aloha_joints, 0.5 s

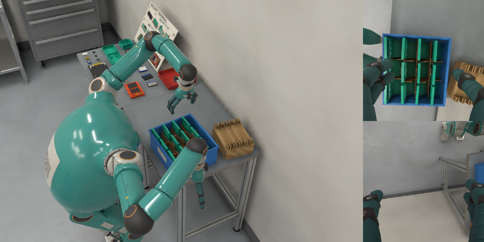R joints 106 124 -55 129 124 -100 -53, 299 -381 1042, -1 0 -100, 0 100 0, 126, tips 0 -75 146, 12 74 147, -12 74 147. L joints 145 46 -84 99 122 -104 -87, 404 49 1070, -2 24 -97, 98 18 2, 94, tips 0 56 146, 12 -55 146, -12 -55 147. Torso joints 394. Base. Camera -25 -1134 2201, 24 67 -70, 94 -34 0
[2.535, 0.807, -1.473, 1.724, 2.136, -1.810, -1.512, 0.75, 0.000, 0.056, 0.146, 0.012, -0.055, 0.146, -0.012, -0.055, 0.147, 1.848, 2.170, -0.952, 2.259, 2.161, -1.752, -0.924, 1.00, 0.000, -0.075, 0.146, 0.012, 0.074, 0.147, -0.012, 0.074, 0.147, 0.394, 0.000, 0.000, 0.000]

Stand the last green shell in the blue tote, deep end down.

[2.582, 0.765, -1.458, 1.649, 2.212, -1.853, -1.525, 0.75, 0.000, 0.056, 0.146, 0.012, -0.055, 0.147, -0.012, -0.055, 0.147, 1.847, 2.170, -0.953, 2.259, 2.160, -1.750, -0.925, 1.00, 0.000, -0.075, 0.146, 0.012, 0.074, 0.147, -0.012, 0.074, 0.147, 0.395, 0.000, 0.000, 0.000]
